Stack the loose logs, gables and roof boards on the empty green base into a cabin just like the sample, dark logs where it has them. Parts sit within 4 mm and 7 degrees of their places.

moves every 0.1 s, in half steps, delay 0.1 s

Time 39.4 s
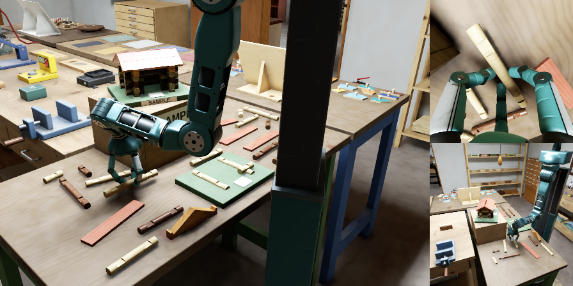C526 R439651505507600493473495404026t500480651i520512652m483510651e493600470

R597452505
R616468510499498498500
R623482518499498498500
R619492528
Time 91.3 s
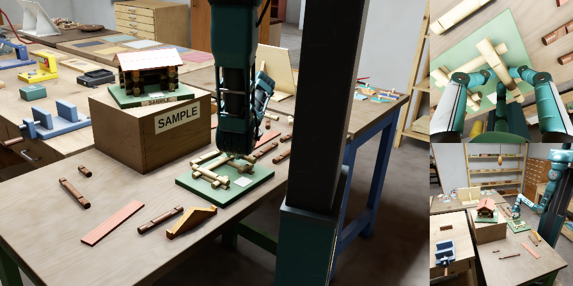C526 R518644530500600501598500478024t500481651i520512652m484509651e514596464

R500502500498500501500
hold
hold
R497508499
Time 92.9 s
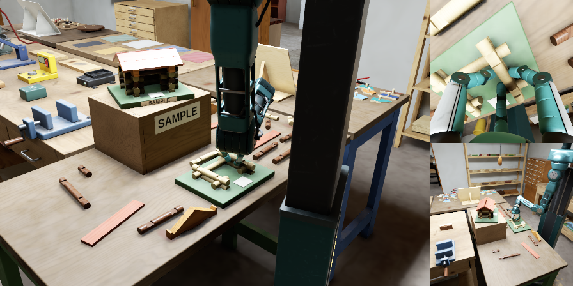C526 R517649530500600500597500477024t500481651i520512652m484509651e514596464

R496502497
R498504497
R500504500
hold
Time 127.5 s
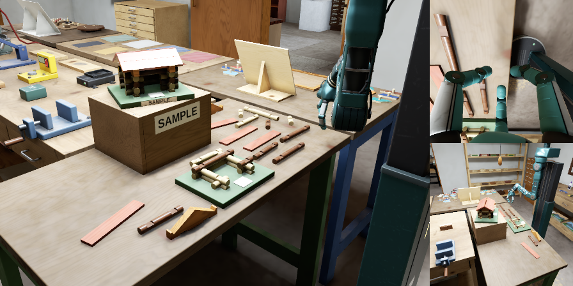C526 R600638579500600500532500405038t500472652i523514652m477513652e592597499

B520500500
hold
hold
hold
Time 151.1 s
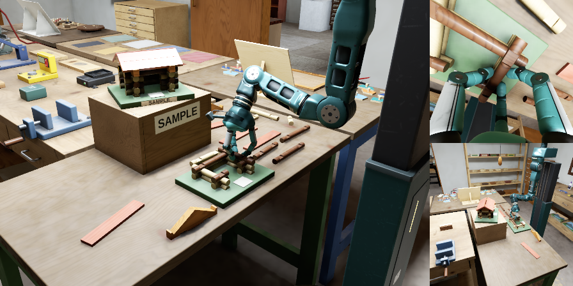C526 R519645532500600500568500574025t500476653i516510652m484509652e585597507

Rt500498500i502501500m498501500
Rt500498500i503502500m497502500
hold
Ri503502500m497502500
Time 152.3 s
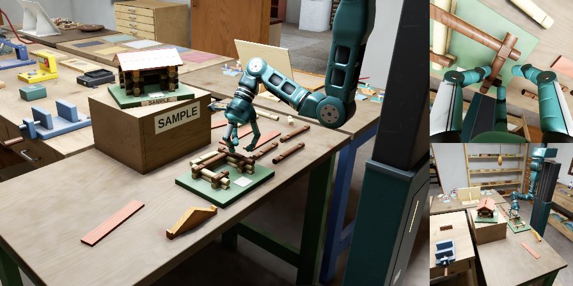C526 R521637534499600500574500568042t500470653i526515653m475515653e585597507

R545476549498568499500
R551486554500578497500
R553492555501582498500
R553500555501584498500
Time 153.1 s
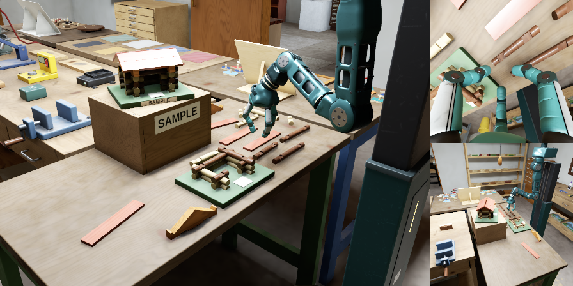C526 R542635557499600499592500461043t500470653i526515653m475515653e591596497

R529558530503546497500
R516550519501524498500
R505536507501510498500
R502520501
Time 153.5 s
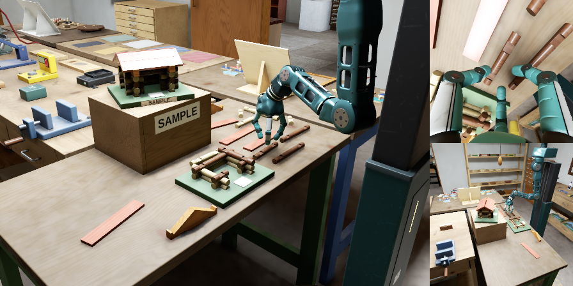C526 R548645562500600499577500436043t500470653i526515653m475515653e592596494

hold
hold
hold
R500518503500498500500
R500538506
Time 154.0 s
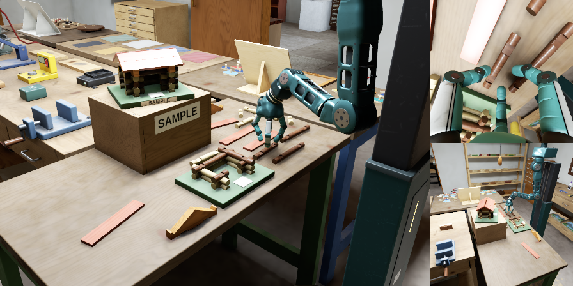C526 R548647562500600500576500436043t500470653i526515653m475515653e592596493

R500542506
R500536503502500501500
R500526500
R500516500t500503500i497498500m503499500
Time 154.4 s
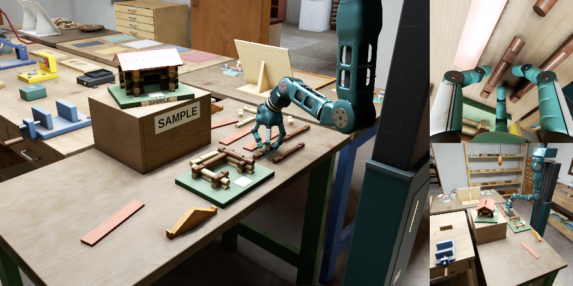C526 R548655563500600500577500436043t500470653i526515653m475515653e592596494

Rt500509500i492496500m507496500
Rt500502499i498499499m502499499
R500500500t500505498i493496497m506496497
Rt500505498i494496497m507496497
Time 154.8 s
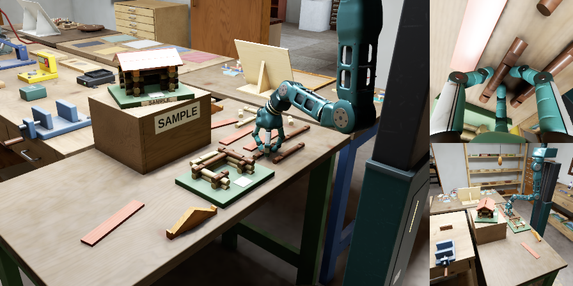C526 R548657563500600500577500436033t500475652i521512652m479512652e592596494

Rm506497499
hold
hold
hold
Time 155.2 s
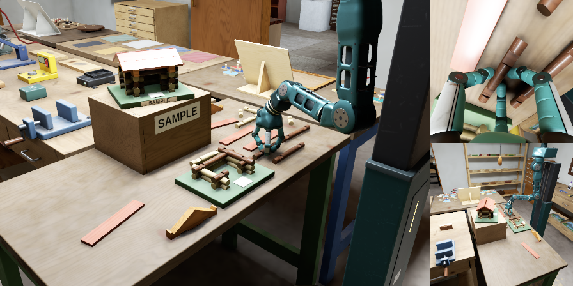C526 R548657563500600500577500436026t500477652i518510651m483510651e592596494

R500488500i498499500
R500474500
R497456495500496500500
R489438488500490500500
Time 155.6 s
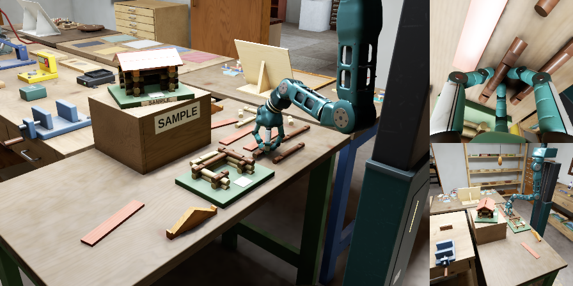C526 R548654563500600500577500436026t500477652i518510651m483510651e592596493

R473426470500476500500
R453424450500460500500
R436438430498444499500
R424456420498434499500
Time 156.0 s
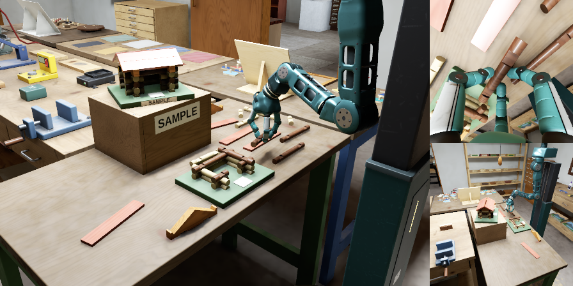C526 R542640557500600501587501451026t500477652i517510651m483510651e594596494

R417474412497428500500
R414488409497426500500
R413496408497424500500
R413502408499424502500
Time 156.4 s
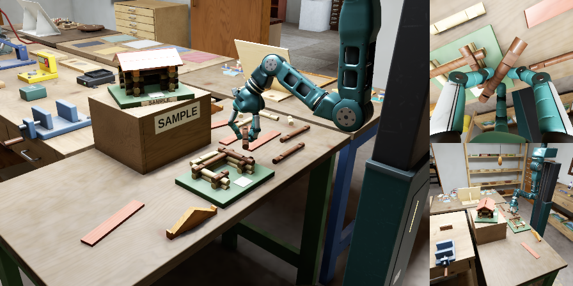C526 R525633539501600501600499500026t500477652i517510651m483510651e593597501

R413508408499424502500
R417514409497428500500
R428518424496438502500
R445524441496452502500
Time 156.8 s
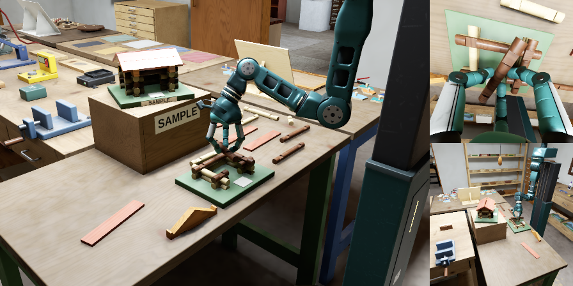C526 R507634519501600502585499553026t500477652i517510651m483510651e582597508

R466526463497470500500
R481524482499484502500
R494514492
R500506497
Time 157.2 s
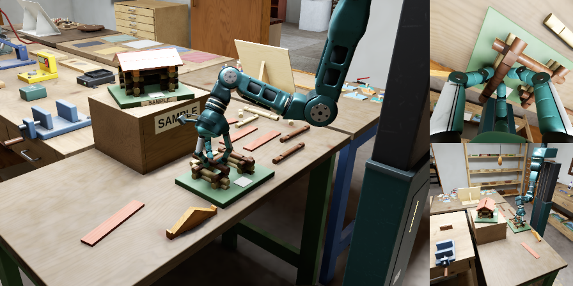C526 R499640510500600501569499572026t500477652i517510651m483510651e574597509

hold
hold
R500508503
R499514504498498499500i497498499m503498499
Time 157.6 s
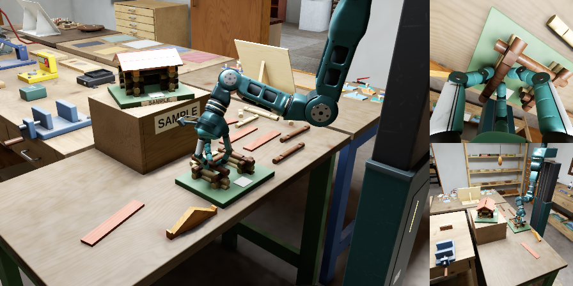C526 R499640510500600500569500573026t500477652i517510651m483510651e574597509

R500514503
R499510502500500500500
R500508500
hold
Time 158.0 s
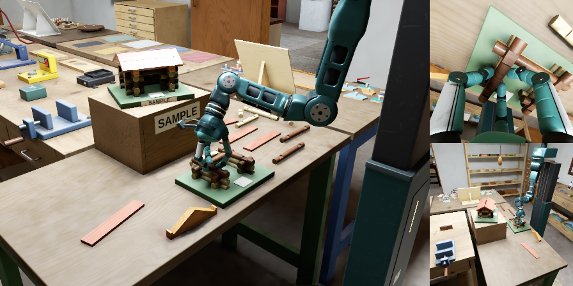C526 R499643510500600500568500573025t500477652i517510651m483510651e574597510

R498502499
R497502500
R499502502
R502500504
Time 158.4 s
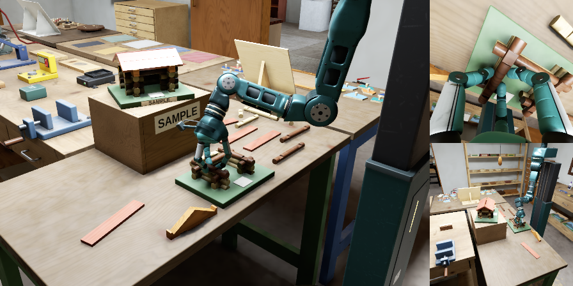C526 R498644510500600500568500573025t500477652i517510651m483510651e574597510

R504500501
R504502498
R501502496t500504499i498498499m501498499
R498502496i498498499m501498499
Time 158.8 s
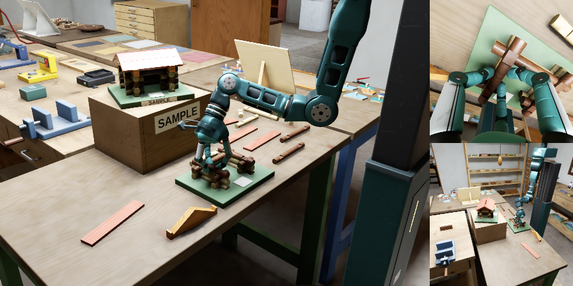C526 R499644511500600500568500573025t500477652i517510651m483510651e575597509

R500504497i498497499m501498499
R500506500i498497499m501498499
Ri499497499m501498499
Ri499497499m501498500
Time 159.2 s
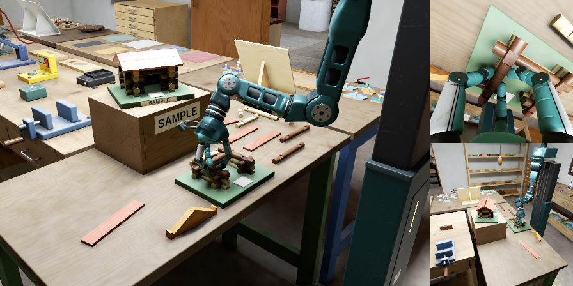C526 R499644510500600500568500573025t500477652i517510651m483510651e575597509

Ri499497499m501498500
Ri499497499m501498500
Ri499497499m501498499
R500496500i499497499m501498499
R500490500i499497499m501498499
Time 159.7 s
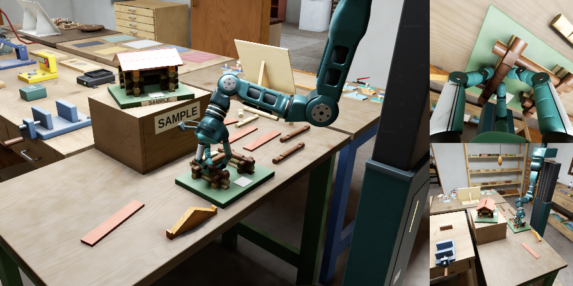C526 R499644510500600500568500573025t500477652i517510651m484509651e575597509

R500488500t500505498i499497499m500498499
R500488500i499497499m500498499
Ri499497499m500498499
Ri499497499m500498500
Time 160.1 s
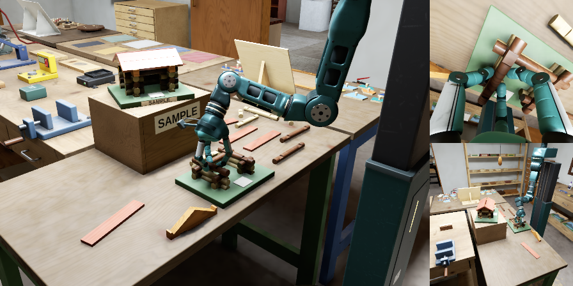C526 R499642510500600500568500573025t500476652i517510651m483510650e574597509

Ri500497499m500498500
Ri500497499m500498500
Ri500497500m500497500
R499502502503500503500i499497500m500497500
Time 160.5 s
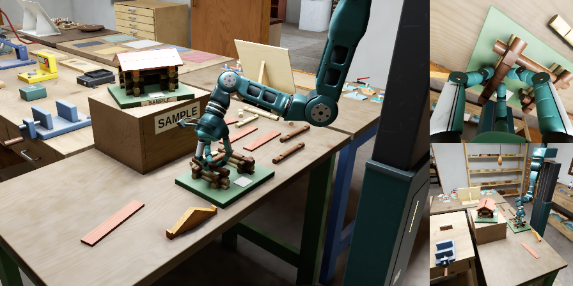C526 R499642510500600500568500573025t500477652i517510651m483510651e574597509

R499504502506498505500i499497500m500497500
R502506501i499497499m500497500
R500508500500500503500i499497499m500497500
R500506500i499497499m500497499
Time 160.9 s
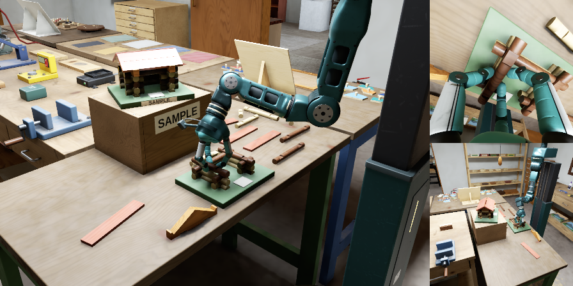C526 R499643510498600503567500574025t500477652i517510651m483510651e576597509

R500504500t500504499i500497499m500497499
R497502500i500497499m500497499
Ri500497499m500497499
R499500502t500505498i500497499m499497499
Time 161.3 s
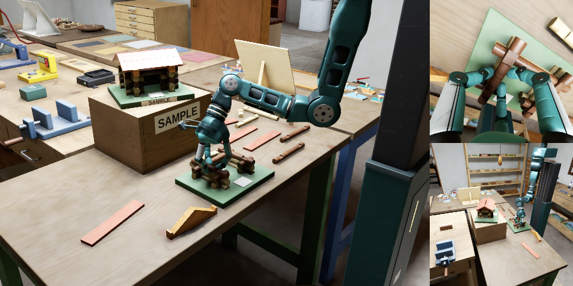C526 R498644510497600502568500574025t500476653i517510651m483510651e576597509

R502500504i500497499m499497500
R504500501i500497499m499497500
R505500497i500497500m500497500
R502502494i500497500m500497500
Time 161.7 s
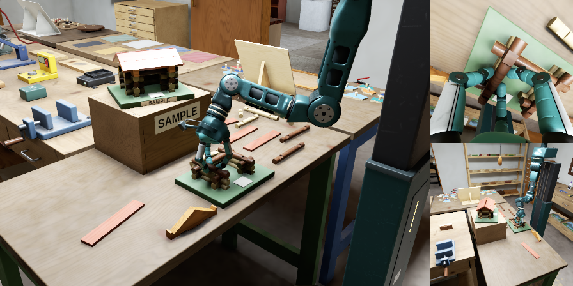C526 R499644511497600502568500574025t500477652i517510651m483510651e576597509

R500502494i500497500m500497500
R498504499i499497499m500497499
R497504503i499497499m500497499
Ri500497499m500497499
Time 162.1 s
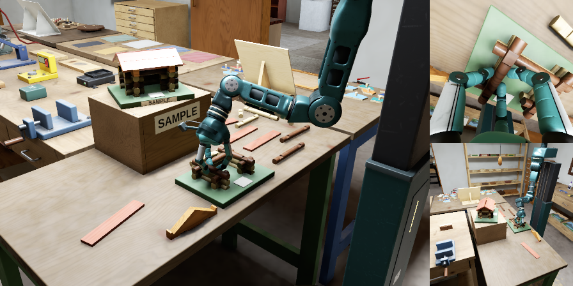C526 R499645510497600502568500574025t500477652i517510651m483510651e576597509

Ri500497500m499497500
Ri500497500m500497500
Ri500497500m500497500
Rt500503499i500498500m500498500
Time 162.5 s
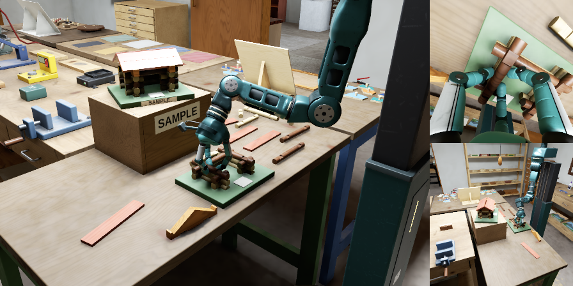C526 R499645510497600502568500574025t500477652i517510651m483510651e576597509

Rt500501500i500499500m500499500
Rt500499500i501500500m499500500
Rt500499500i501501500m499501500
Rt500498500i502501500m498501500
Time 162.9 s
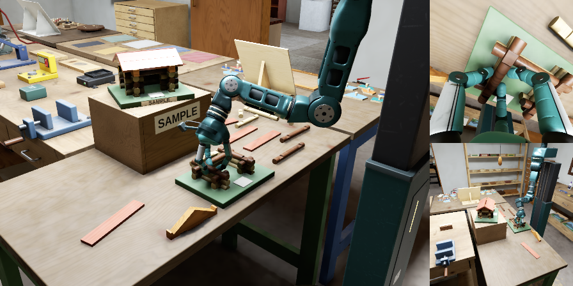C526 R499645510497600502568500574028t500475653i518510651m482510651e576597509

Ri503502500m497502500
Ri502501500m498501500
Ri503502500m497502500
Rt500499500i503502501m496502501
R502496501t500497500i505503501m495503501
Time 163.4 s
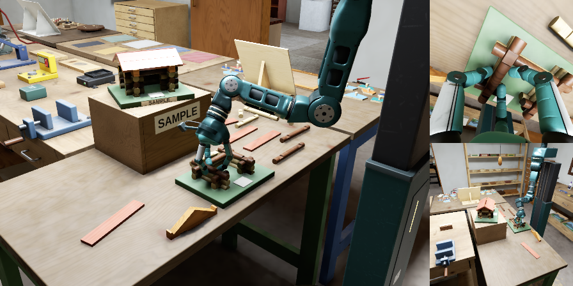C526 R499645510497600502568500574033t500473653i521512651m479512651e576597509

R502490501
R502482501m497502500
R502472504500502500500i502501500m498501500
R514464520500510497500
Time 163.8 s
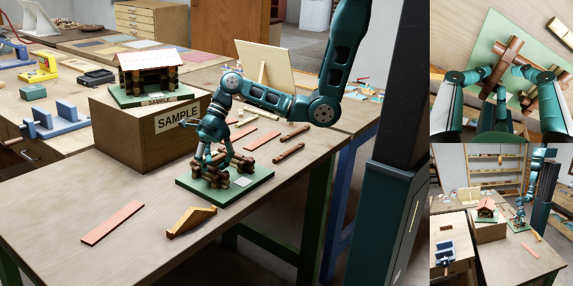C526 R499642510497600502568500574042t500471653i525514652m475514652e576597509

R529458540500520494500t500498499i502501500m498501500
R550466568500532494500t500492499i507504500m494504500
R566476590501542493500t500487500i511506500m489506500
R575484600501548490500t500484500i514508500m486508500
